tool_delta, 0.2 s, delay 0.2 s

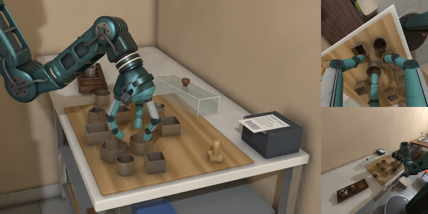R -52 439 849, 1 100 1, -79 0 61, 56, tips 0 -36 152, 31 18 152, -32 18 152. Camera 541, 1 40 91, 100 -2 0

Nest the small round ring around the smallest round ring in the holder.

R543493526500501507501t500500500i500500500m500500500
